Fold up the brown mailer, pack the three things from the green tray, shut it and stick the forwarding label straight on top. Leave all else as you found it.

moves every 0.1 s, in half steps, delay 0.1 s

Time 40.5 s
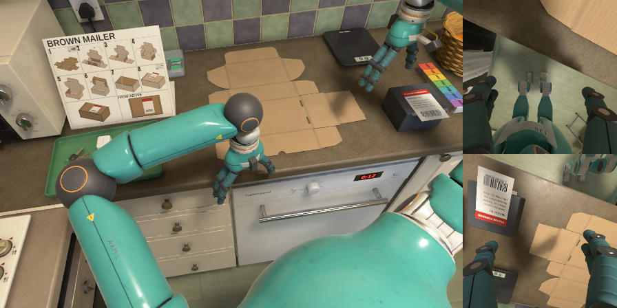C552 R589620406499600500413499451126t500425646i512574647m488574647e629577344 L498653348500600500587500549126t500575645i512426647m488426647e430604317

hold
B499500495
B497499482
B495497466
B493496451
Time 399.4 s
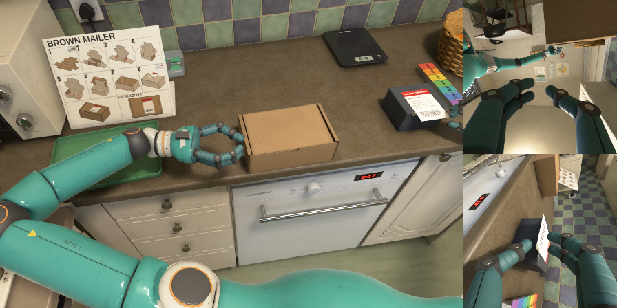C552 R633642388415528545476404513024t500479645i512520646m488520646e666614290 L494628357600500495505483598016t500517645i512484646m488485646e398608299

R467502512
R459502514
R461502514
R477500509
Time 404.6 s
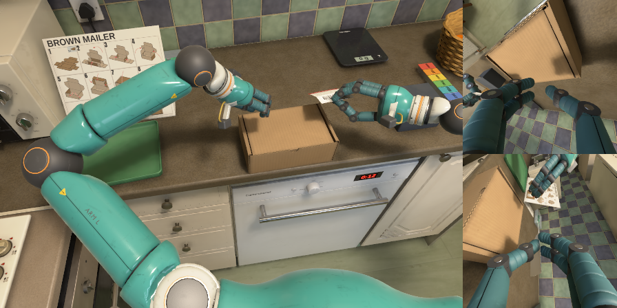C552 R548618383414518548494403525000t500494644i512505646m488505645e655601307 L507624383545582535414530541016t500517645i512484646m488485646e418598329

R409498487498504506500 L511496523477474517500e561470540
R433510492t500524485i500477487 L511496521477474517500
R466530496500502502500 L513496521477476517500
R488534499 L515498523477476519500
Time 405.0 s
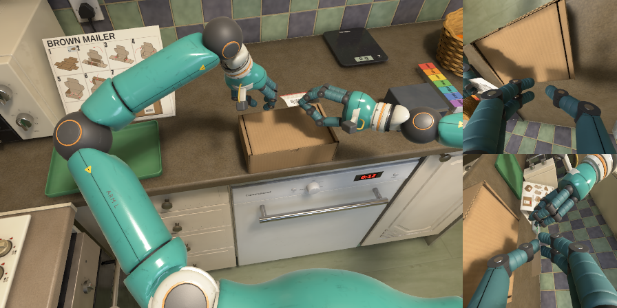C552 R533621381415516550497403526000t500494644i512505646m488505645e647596316 L509624388527593525404523518016t500517645i512484646m488485646e432593337

R500516498500500502500 L516496525479476519500
L513496523479476517500
L511496523479476517500
L512498525477476517500
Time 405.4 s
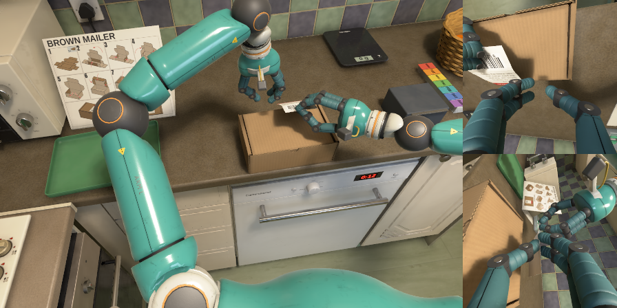C552 R533623381415515550498403526000t500494644i512505646m488505645e647599317 L511623394510599512401511497016t500517645i512484646m488485646e449589344

L512498525477476517500e587484515
L509500519483482513500e573482508
L504498508494492506500
R498500500 L500500500500498502500
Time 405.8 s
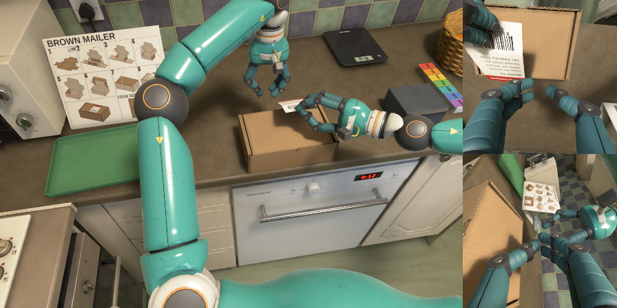C552 R533623381415515550498403526000t500494644i512505646m488505645e647599317 L513623397500600500401500484016t500517645i512484646m488485646e463587346

hold
hold
hold
R502516494500496500500 L508506500
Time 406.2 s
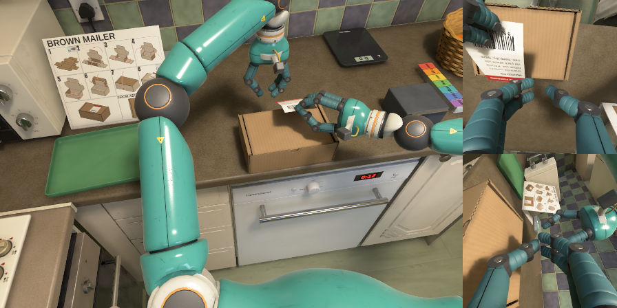C552 R533623381415515550498403526000t500494644i512505646m488505645e647599317 L513623397500600500401500483016t500517645i512484646m488485646e463586346

R501530490498494500500 L516512497
R503532490490494499500 L522516495
R503528490482496497500 L522514495
R502524492474498498500 L520514495
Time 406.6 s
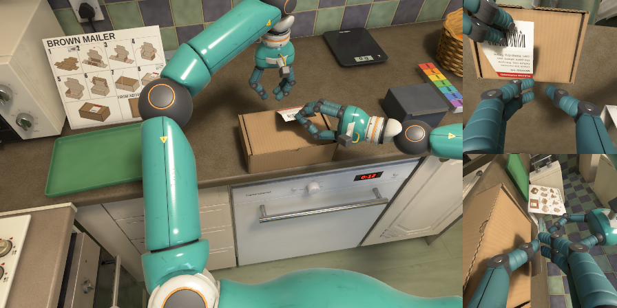C552 R533629379413519545496406533000t500494644i512505646m488505645e648602317 L517626396500600500401500483016t500517645i512484646m488485646e465587347

R502522492470500496500 L520516495
R502518494468500496500 L520516495
R500514496468500496500 L520516495
R500514496466500494500 L520522495
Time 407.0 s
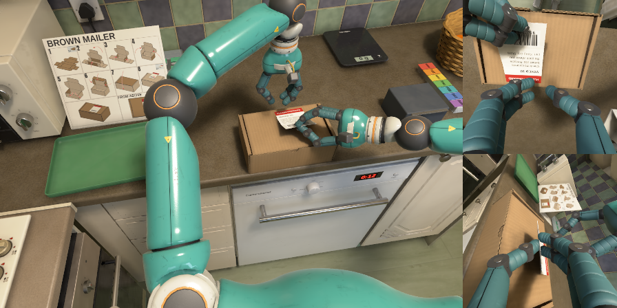C552 R533634377414532539494416554000t500494644i512505646m488505645e645595316 L522629395500600500401500483016t500517645i512484646m488485646e466589348

R502512496468500496500 L520530495
R502506500482500497500 L516536495
R500502500 L514536497
L508528498
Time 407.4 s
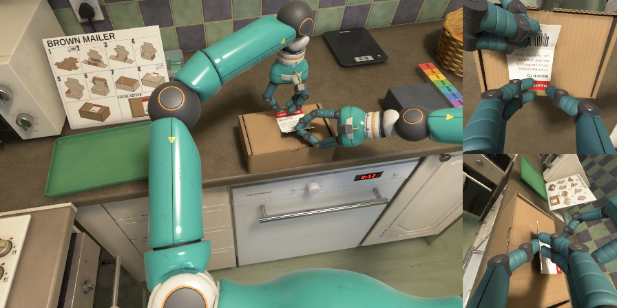C552 R534635376414539534492426566000t500494644i512505646m488505645e642590316 L525637394500600500401500483016t500517645i512484646m488485646e467591349

Ri500476486m500482491 L502522500
L500518500
L500518500
hold
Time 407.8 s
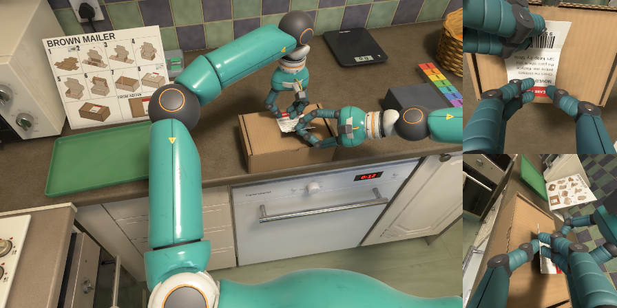C552 R534635376414539534492425566000t500494644i512505646m488505645e642590316 L526640394500600501401500483015t500517645i512484646m488485646e466593350

L500514500
L502514492t500496499i500503499m500503500
L501514484t500492497i500506498m500506498
L503514478t500489496i500508497m500508498
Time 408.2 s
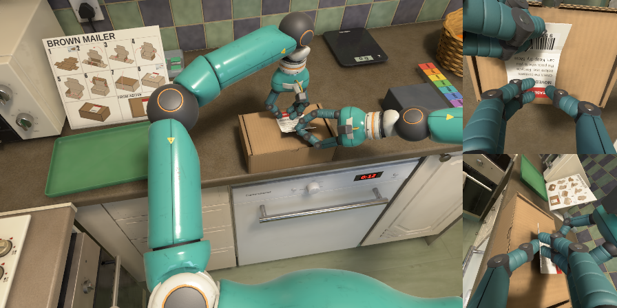C552 R534636376414539534492425566000t500494644i512505646m488505645e642590316 L526640392500600501401501483009t500514644i512487645m488488645e465592349

L503512478t500493498i500506499m500505499
L501510484t500498500i500501501m500500501
R500498500500500500500 Lt500510504i500489505m500490504
Lt500510504i500486506m500488504
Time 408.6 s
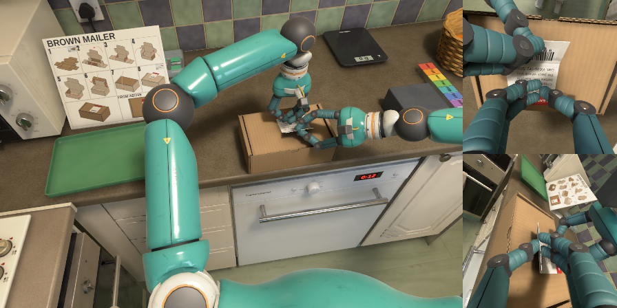C552 R534636376414539534492426566000t500494644i512505646m488505645e642590316 L526640390501600501401501483000t500509642i512494642m488492644e464592349

Lt500510503i500484506m500487504
Rt500519489i500481490m500486493 Lt500508503i500484507m500488504
Rt500507497i500493497m500495498 L502512504t500507502i500483506m500489503
Rt500499500i500501500m500501500 L501514510t500506502i500483506m500490503
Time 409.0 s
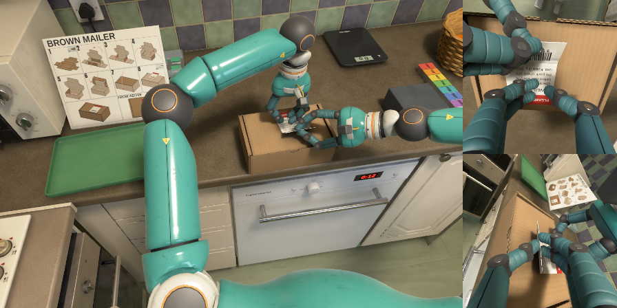C552 R534636376414539534492426566000t500493644i512505646m488505645e642590316 L526640390501600501401501483012t500517645i512489645m488485646e464592349

Rt500498500i500502500m500502500 L499516514t500505502i500483506
R500500502498500500500t500497500i500503500m500504500 L499516516i500484505
R498500502484500497500t500496500i500504500m500505500 L497518518t500502501i500485504m500495502
R500500502472500496500t500486500i500513500m500513501 L497518518
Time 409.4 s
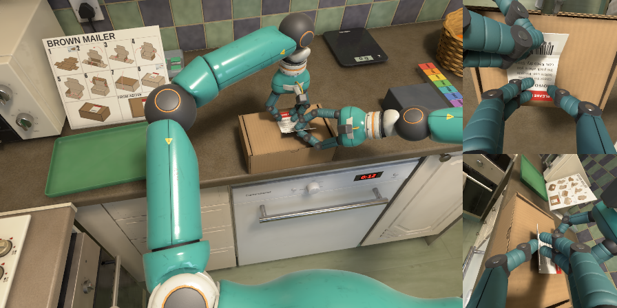C552 R534635376415542532492429570002t500490644i512508646m488508645e641588316 L526639392501600500401501483022t500520646i512481648m488480647e465593349

R500500502468500494500t500475500i500520500m500520501 L497518518t500500501i500490503m500498502
R500502504466500494500t500474500m500518501e470472506 L497520518
R498500498466498494500t500478499i500511500 L497520514t500499500i500495502m500499501
R500500492466498494500t500482499i500505500 Li500497502m500500501
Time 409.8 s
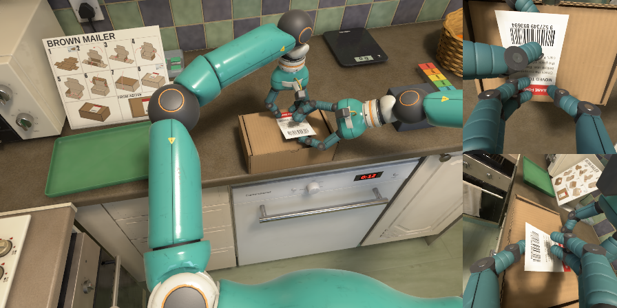C552 R533636377417551521490449585040t500470644i512527646m488527647e635582318 L526639394501600500401501484023t500519647i512477648m488481648e466593350

R499500490468498494500t500485500 Lt500499499i500498501
R502504494468498494500 Li500499501m500501500
R502504494474500496500t500493501 Lt500499500i500500501m500501500
R500504494480500497500t500499501 Lt500499500i500501501m500501500
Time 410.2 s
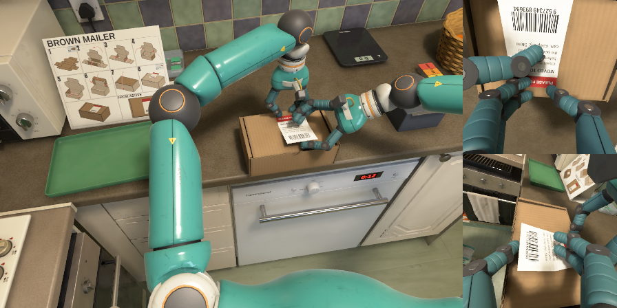C552 R534636375419558508487469594054t500457644i512529646m488529647e629578319 L526639395502600501401502484020t500518646i512479648m488482648e467593350

R502504496488500497500t500510501 Lm500502500
R502504494494500498500t500512501 Li500502500
R502502492 Lt500499499i500503500m500502499
R502502492498500500500 Li500504500m500503499
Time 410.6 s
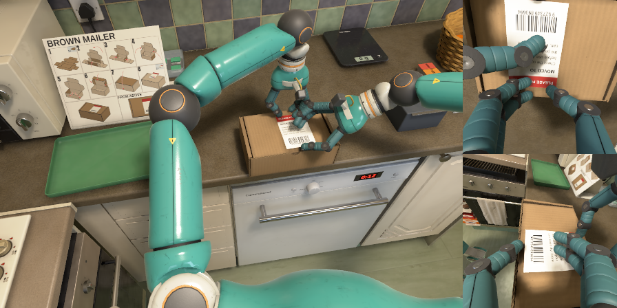C552 R534636373419559505487475596044t500468645i512529646m488529647e629578319 L526639395502600501401502484020t500518646i512479648m488482647e467593350

R502502492 Lt500498500i500505500
R502502492496500498500 Lt500499500i500505499
R502502492 Li500506499m500502499
R500502492 Li500507499m500501500
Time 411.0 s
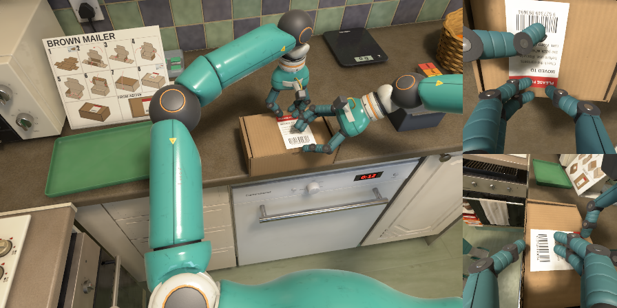C552 R535637371420559503487477596042t500469646i512529646m488529647e629577318 L526640395502600501401502484016t500516645i512481647m488485647e467593350

R500502496 Li500506500m500499500
Lt500501501i500505500m500499500
hold
Lt500502501
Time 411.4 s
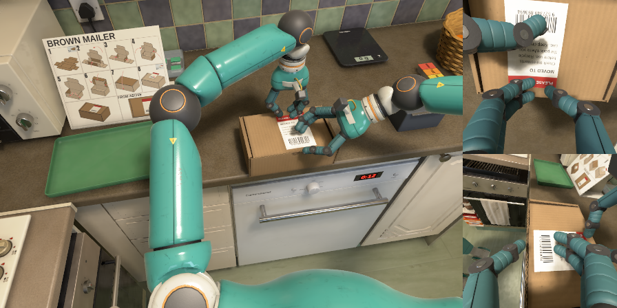C552 R535637370420559503487477596042t500469646i512529646m488529647e630577317 L526640395501600501401501483013t500515645i512485646m488484646e467593350

Li500502500m500499501
Li500501500
Lt500503502
R500502504
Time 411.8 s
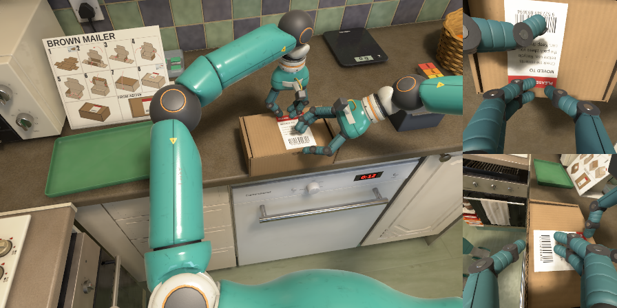C552 R535637370420559503487477596042t500469646i512529646m488529647e630577317 L526640395501600501401501483013t500515645i512486646m488484646e467593350

Lt500504502i500500501
Li500499501
Lt500505502
Li500498500
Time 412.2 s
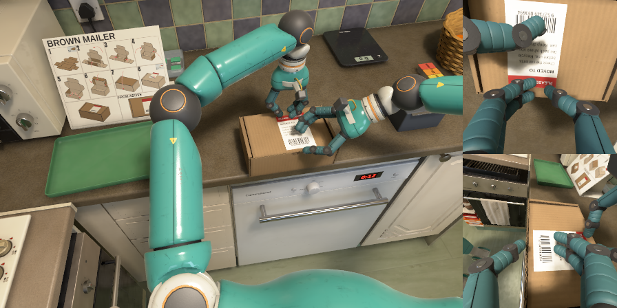C552 R535637370420559503487477596042t500469646i512529646m488529647e630577318 L526640395501600501401501483012t500515645i512487647m488484646e467593350

R518486505 Lt500506502i500497500m500499501
R554460507
R583446509 L496512504
R593448513 L496502504t500507502i500498500
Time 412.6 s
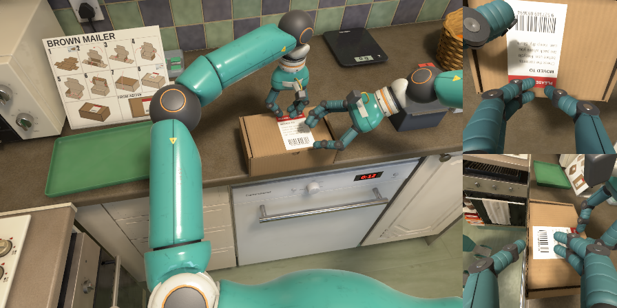C552 R546629371420559504487477596042t500469646i512529646m488529647e635575311 L526640395501600501401501483014t500515645i512484646m488484646e467593350

R595454514498498500500e532498462 L496492502i500499500
R595456516 L498484496
R595454516 L503480480t500499500i500501500
R597454514 L507486457t500496499m500501499
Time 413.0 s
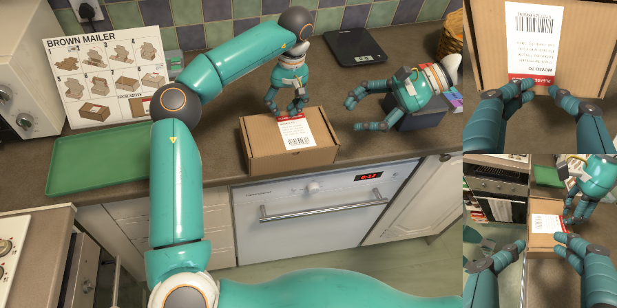C552 R567619374419559503487477597042t500470646i512529646m488529647e642576304 L526637393500600500401500483021t500521647i512484646m488483647e467592349

R575466512 L509494443500502500500
R532486506 L510498435t500497499
R504500502 L508500435
L508502439
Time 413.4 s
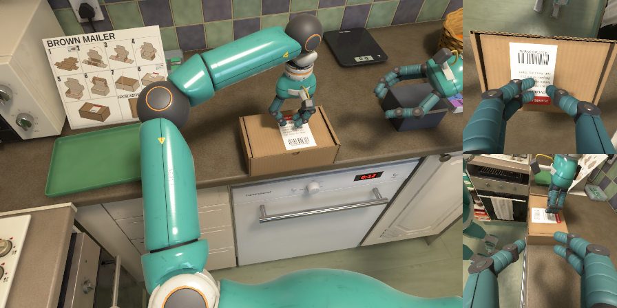C552 R577614376419559502487478597042t500470646i512529646m488529647e644577302 L528636380500600501401500484016t500517646i512484646m488484646e461589347

L507506453498502500500e489486491
L504514474e492490492
L501522490e496498498
L500526498e498500500
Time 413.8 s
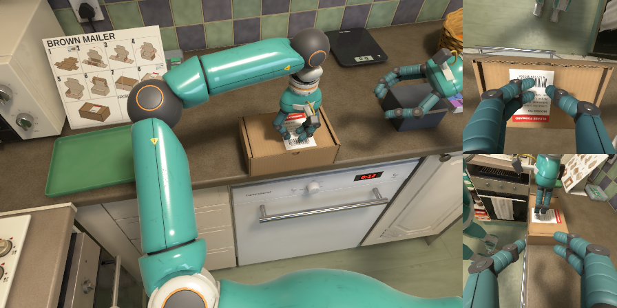C552 R577614376420559503487478597042t500470646i512529646m488529647e644577302 L529639372500600500401500485016t500517646i512484646m488484646e459587346

L500520500e500500500
hold
L500508506
L497508518m500499501
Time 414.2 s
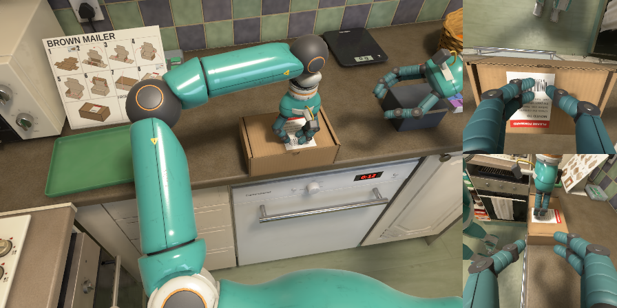C552 R577615376420559502486478597042t500470646i512529646m488529647e644577302 L529640373500600500401500485015t500517645i512484646m488485646e460586346

R500500502 L496508528
L494508532
L494508530
L494508530
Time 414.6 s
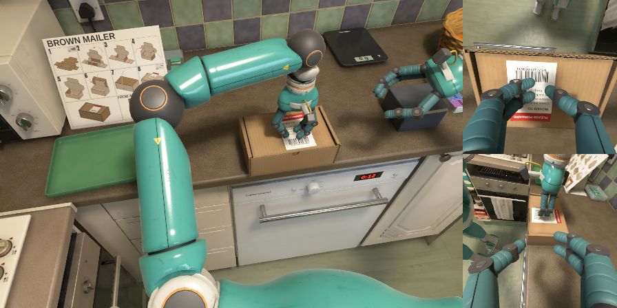C552 R577614376420559503487478597042t500470646i512529646m488529647e644577302 L528640378500600500401500485014t500516645i512484646m488486646e461588346

L494510530m500497502
L494510530t500502501
L495510524m500496502
L497510514
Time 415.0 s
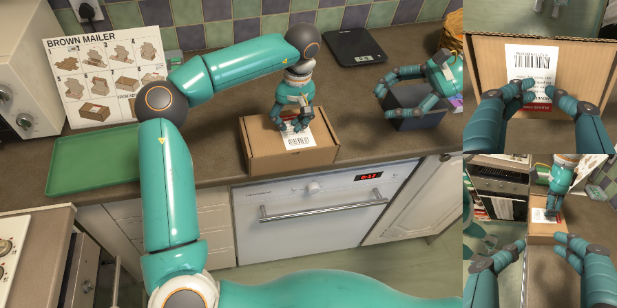C552 R577614376420559503487478597042t500470646i512529646m488529647e644577302 L527640383500600500401500485014t500516645i512484646m488486646e462589347

Lm500495502
Lt500502501
hold
Lm500494502
Lt500503501
L494492504t500512501i500491500m500484502
L484456505t500522500i500485500m500475501
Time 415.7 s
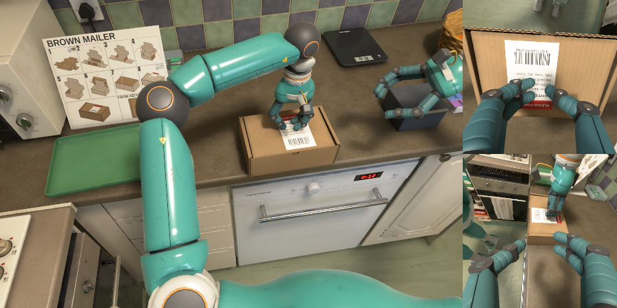C552 R577615376420559502487478597042t500470646i512529646m488529647e644577303 L527639384500600500401500485020t500520646i512483646m488481647e462589347

L464432498t500516499i500486500m500481499
L437440488t500506499m500494499
L417456485t500499500m500503499
L409460487
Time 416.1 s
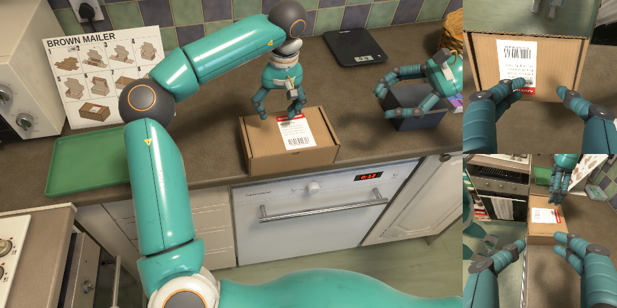C552 R577614376420559503487478597042t500470646i512529646m488529647e644577302 L514627382500600500401500485049t500534645i512469646m488466647e453584343

L411460487
L411460487
L411460485
L411460485
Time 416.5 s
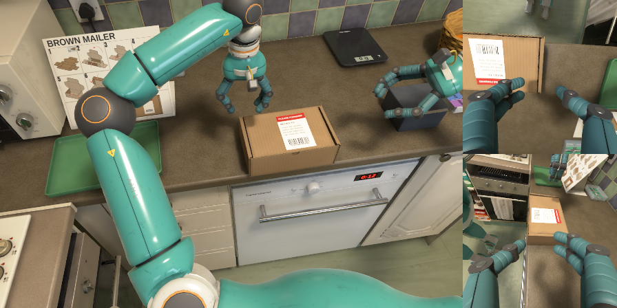C552 R577614376419559503487478597042t500470646i512529646m488529647e644577302 L494618379500600500401500485047t500533646i512469646m488469646e438583335

L433470490
L468488496
hold
hold
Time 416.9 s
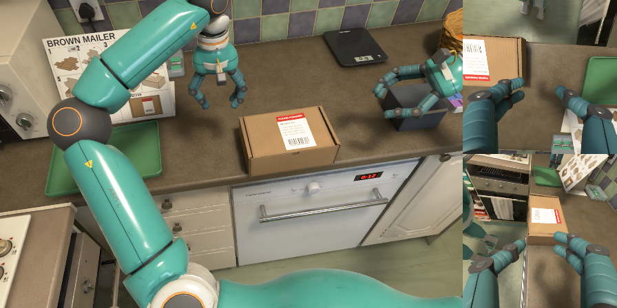C552 R577615376420559502487478597042t500470646i512529646m488529647e644577302 L485614378500600500401500485046t500533646i512469646m488469646e433583332

hold
L500500500
L508502500e504494498
L544516497e521492509
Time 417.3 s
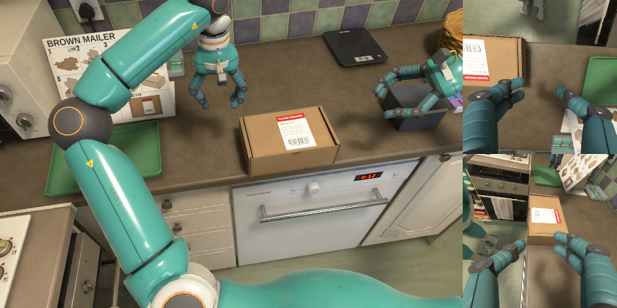C552 R577614376420559502487478597042t500470646i512529646m488529647e644577302 L485614378500600500401500485046t500533646i512469646m488469646e433582332

L584532493e541496524
L602540492e554500531
L604542492e558502531
L602540490e562500528
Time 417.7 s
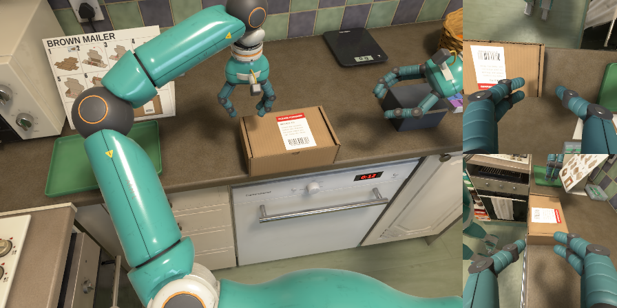C552 R577615376420559502487478597042t500470646i512529646m488529647e644577302 L506622376499600500401499485046t500533646i512469646m488469646e445582338

L600540490e568500526
L602540492
L596542492
L566550494
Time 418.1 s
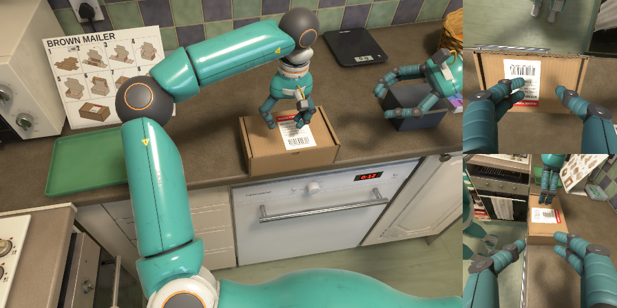C552 R577615376420559502487478597042t500470646i512529646m488529647e644577302 L528631374499600500401499485046t500533646i512469646m488469646e461583344

L532554496
L510546499
L502530502
L499514512
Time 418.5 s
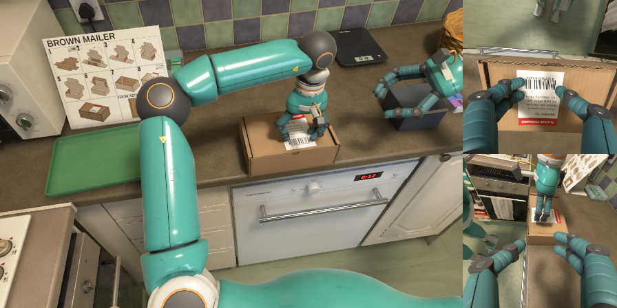C552 R577614376420559502486478597042t500470646i512529646m488529647e644577302 L533640374500600500401500485046t500533646i512469646m488469646e463586346

L494508526
L492508535m500499501
L492508537
L492508535
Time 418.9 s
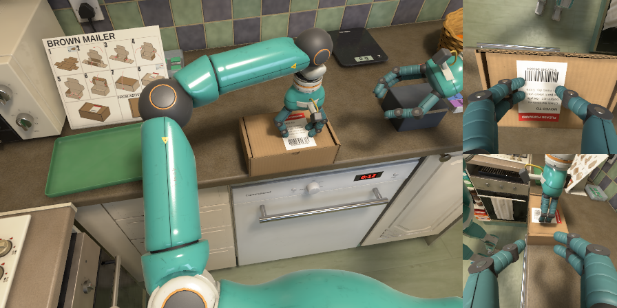C552 R577614376420559503487478597042t500470646i512529646m488529647e644577302 L532640380500600500401500485045t500532645i512469646m488470646e465588347

L492508535
L492508537
L492508535m500498501
L492508535
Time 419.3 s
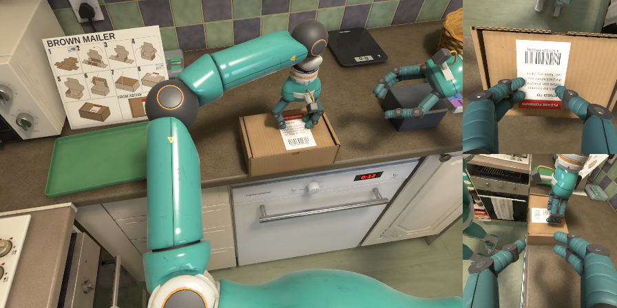C552 R577615376420559503487478597042t500470646i512529646m488529647e644577302 L531640386501600500401501485045t500532645i512469646m488470646e467589348

L492508535m500497502
L493510522
hold
Lm500497502
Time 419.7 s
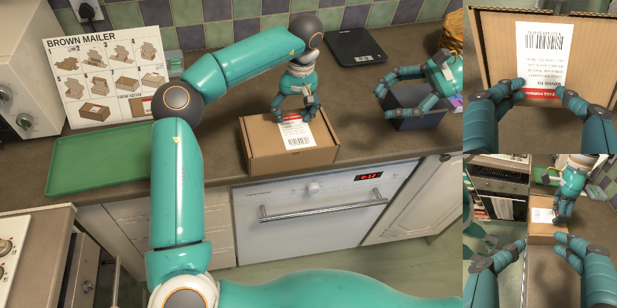C552 R577614375420559503487478597042t500470646i512529646m488529647e644577302 L530640390501600500401501485045t500532645i512469646m488470646e468590349

hold
hold
L488474505m500496501
L474440502
L449432493m500500499
